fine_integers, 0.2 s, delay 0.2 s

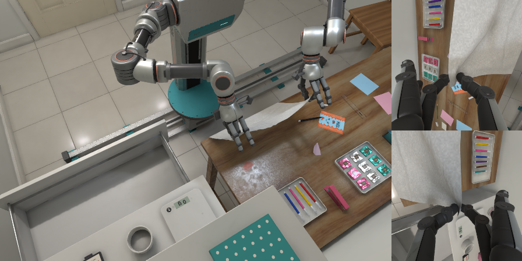R 710 -253 969, 49 1 -87, 87 1 49, 0, tips 0 -5 143, 23 83 143, 0 6 149, -23 78 145. L 707 106 970, 49 -9 -86, -87 -6 -49, 0, tips 0 8 146, 23 -87 141, 0 -7 148, -23 -78 145. Base. Camera 1056 -612 1857, -43 24 -87, 48 88 1
70999,-25260,96927,19235,19447,5121,0,0,-528,14282,2303,8333,14349,0,613,14904,-2303,7805,14525,70671,10570,96980,-20095,19284,-6255,0,0,809,14593,2303,-8691,14141,0,-713,14763,-2303,-7788,14530,0,0,0

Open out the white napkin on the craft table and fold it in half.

78109,-25171,98077,18838,19086,5602,0,0,2645,12019,2303,8823,13986,0,-4672,9938,-2303,7835,14515,77768,10597,98028,-19826,18880,-6825,0,0,-2994,11745,2303,-8965,14019,0,4452,10003,-2303,-7755,14544,0,7,1
